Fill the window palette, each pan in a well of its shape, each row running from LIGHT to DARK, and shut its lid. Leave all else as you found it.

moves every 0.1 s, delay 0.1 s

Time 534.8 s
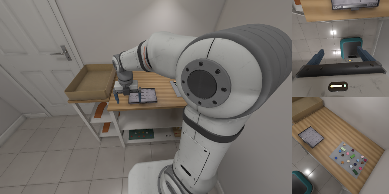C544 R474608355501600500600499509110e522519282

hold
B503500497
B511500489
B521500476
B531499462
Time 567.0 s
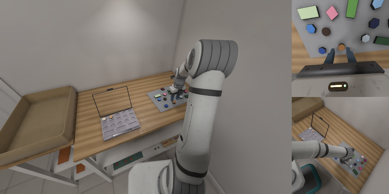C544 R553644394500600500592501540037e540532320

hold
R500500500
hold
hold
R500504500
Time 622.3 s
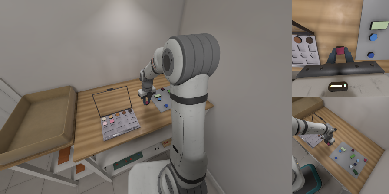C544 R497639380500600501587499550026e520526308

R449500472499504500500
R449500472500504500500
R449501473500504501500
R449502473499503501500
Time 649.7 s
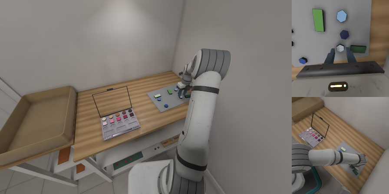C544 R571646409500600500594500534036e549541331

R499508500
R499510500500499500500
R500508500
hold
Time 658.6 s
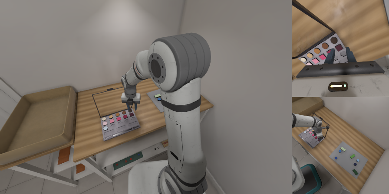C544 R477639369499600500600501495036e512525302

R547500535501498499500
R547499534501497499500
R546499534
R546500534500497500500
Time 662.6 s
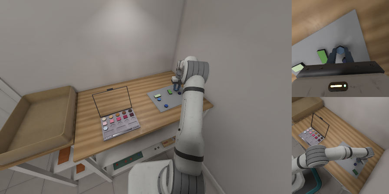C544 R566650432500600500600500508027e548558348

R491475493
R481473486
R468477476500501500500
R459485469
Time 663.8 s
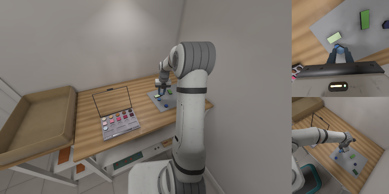C544 R526638403500600500600500502026e529533322

R454500465499502500500
R454500465499503500500
R454501465499503501500
R454500465500503501500
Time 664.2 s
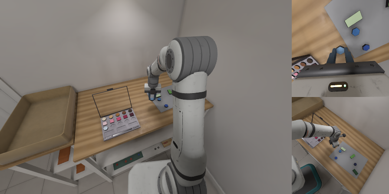C544 R507638389501600500600499499026e522528313

R454500465500503501500
R453500465
R454500465499502500500
R454500465499503500500
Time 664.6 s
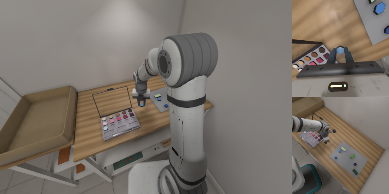C544 R488638374500600501600500495026e516525305

R454501465
R453501466500502501500
R453501466500502501500
R454502465499502501500
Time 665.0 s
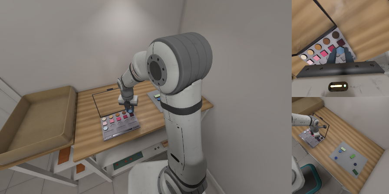C544 R469639360501600501600499492026e510524299

R456505467499502501500
R460508470
R468512476
R476514483
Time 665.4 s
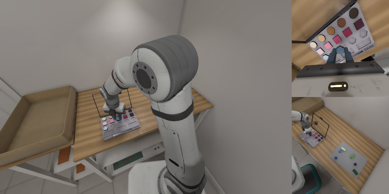C544 R451640347500600500599500489026e504525296

R486514491
R494510496
R499506499500501500500
hold
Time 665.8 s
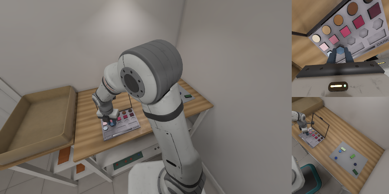C544 R445646342500600500599500489026e499527296

R500500500500500500500
hold
hold
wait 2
R500502499
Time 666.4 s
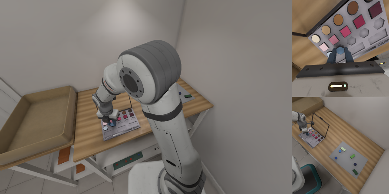C544 R445646342500600500599500488026e498527297

R500505499
R500506499
R500505500
R500505500
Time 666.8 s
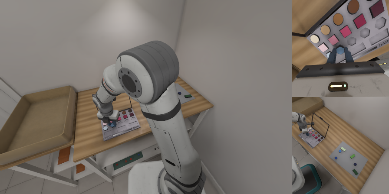C544 R445648342500600500599500488026e498527297

R500505500
R500504500
R500503500
hold
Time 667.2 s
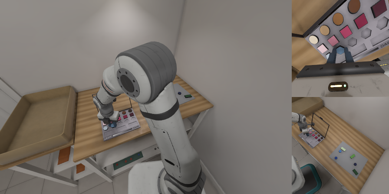C544 R445650342500600500599500488026e497528298

hold
hold
R500500500500500500510
R500500500500500500506
hold
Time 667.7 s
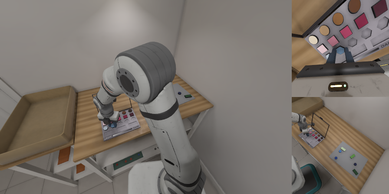C544 R445650342500600500599500488033e496528298

hold
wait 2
R500493500
R502485501
R510477507500498500500
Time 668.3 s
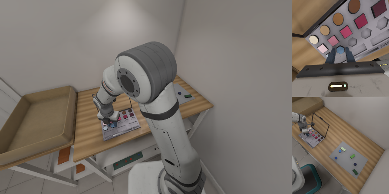C544 R445649342500600500599500488032e497528298

R520476515500495500504
R531480524500492500500
R540487530500489500500
R544493534500486500500
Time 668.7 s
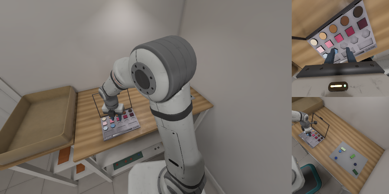C544 R454640349500600500600500497036e504525296

R545496534500484499500
R545499534501482499500
R545500534501481499500
R544500533501481500500
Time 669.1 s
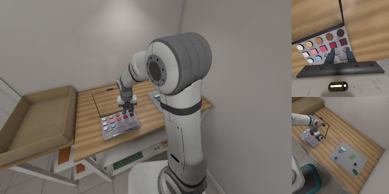C544 R472639363500600500598501520036e511524299

R543500533501481499500
R543499533501481499500
R543500533501481499500
R544500534500482500500
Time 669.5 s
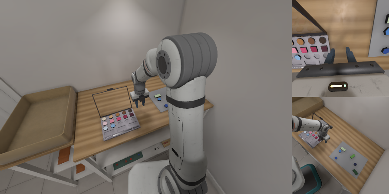C544 R490638376500600500589500545036e516525305

R544500534500482499500
R545500534501483499500
R544502534501484499500
R542504532501487500500
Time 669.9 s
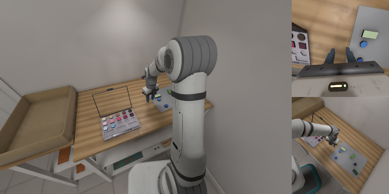C544 R508638389500600500575500566036e522528313

R538508530500490500500
R531511523501493499500
R522514516501496499500
R512513509
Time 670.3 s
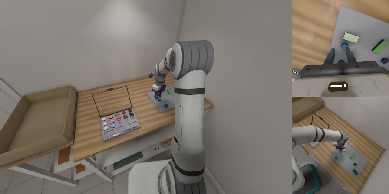C544 R522642400500600500566500575036e527532322

R505510504
R501506501
hold
hold
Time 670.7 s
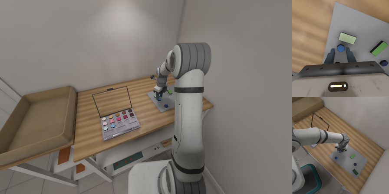C544 R524646402500600500566500575036e528535325

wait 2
R501504500
R501509500500499500500
R501510500
R500508500
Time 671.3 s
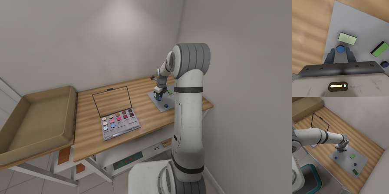C544 R525648402500600500565500576036e528535326

R500504500
R500503500
hold
R500500500500500500487
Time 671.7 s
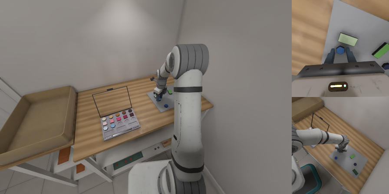C544 R525650402500600500565500576036e528536327

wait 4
R500500500500500500495
hold
hold
R500493500
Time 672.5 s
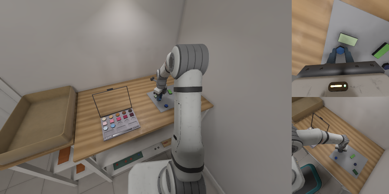C544 R525650402500600500565500576026e528536327

R499485499
R492476493
R483473486
R471477477500499500500
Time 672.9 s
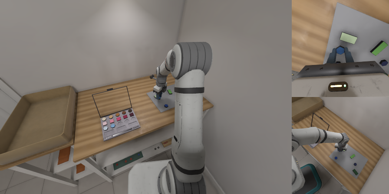C544 R523643400500600500565500576026e528534324

R462485469
R457493465499499500500
R456497464499498500500
R456500465
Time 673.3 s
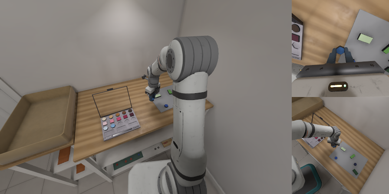C544 R507638388501600500564499577026e523528314

R455500464500498501500
R455500464
R456501464499498501500
R456501465
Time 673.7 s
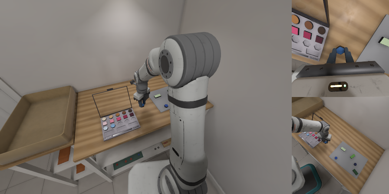C544 R489638374500600501562499578026e517525305

R456501465
R456501464500498500500
R456503464
R458505467
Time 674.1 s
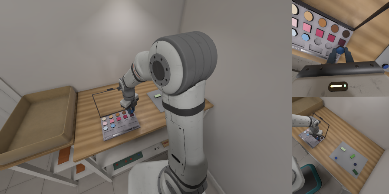C544 R471639359501600501560499580026e512524298

R462508470499499501500
R471513476
R479516483
R488514491
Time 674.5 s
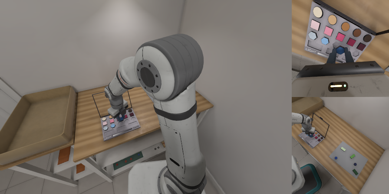C544 R458643348501600500559500581026e506524296

R494510496
hold
R500502500
hold
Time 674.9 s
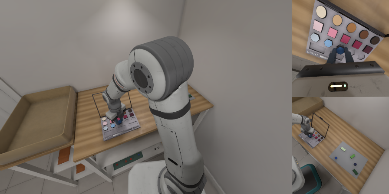C544 R455646347500600500559500581026e503525297

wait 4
R500502500
R500505500
R500506500
R500505500
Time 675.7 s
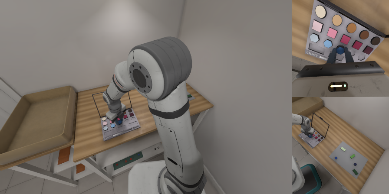C544 R455648347500600500559500581026e503526298

R500505499
R500505499
R500504500
R500503500
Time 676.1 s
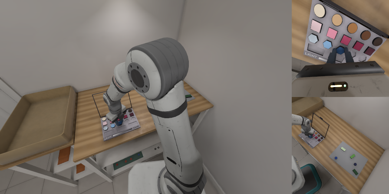C544 R455649347500600500559500581026e502526299

R500503500
hold
hold
R500500500500500500510
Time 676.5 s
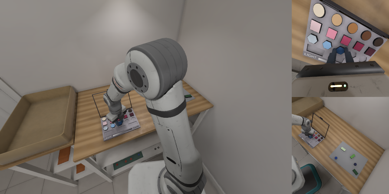C544 R455650347500600500559500581026e501527299

R500500500500500500506
hold
hold
hold
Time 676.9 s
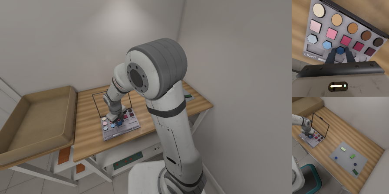C544 R455650347500600500559500581032e501527299

hold
R501493500
R502486501
R511478505
R522476510500498500504
R536479517500497500500
